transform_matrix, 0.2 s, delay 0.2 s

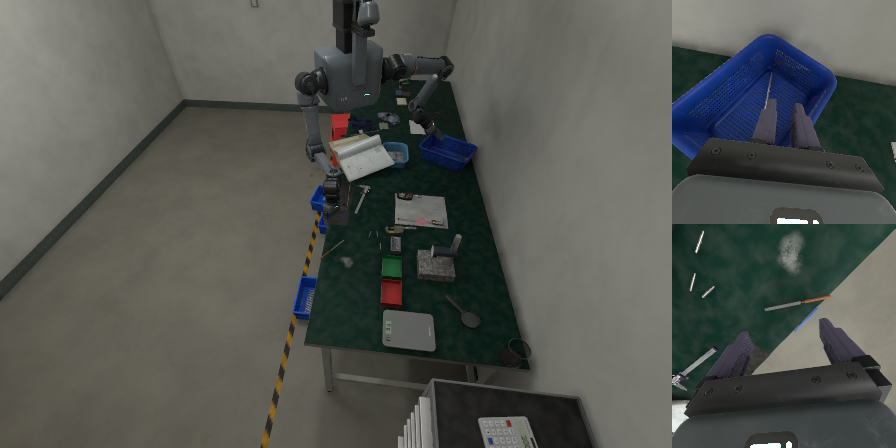R 511 -301 189, 9 4 -99, 37 -93 0, 94. L 71 643 193, 41 67 -62, 85 -52 0, 24. Base. Camera 1570 -719 1346, -65 26 -72, 38 92 -1
right matrix: 0.923 0.374 0.095 0.511 0.372 -0.928 0.037 -0.301 0.102 0.002 -0.995 0.189; gripper: 0.094
left matrix: 0.321 0.853 0.412 0.071 0.528 -0.522 0.669 0.643 0.786 0.003 -0.618 0.193; gripper: 0.024
base: 0.000 0.000 0.000

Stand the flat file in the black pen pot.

right matrix: 0.923 0.374 0.095 0.512 0.372 -0.928 0.037 -0.301 0.102 0.002 -0.995 0.189
left matrix: 0.320 0.853 0.412 0.072 0.529 -0.522 0.670 0.643 0.786 0.003 -0.618 0.192
base: 0.032 -0.060 0.000
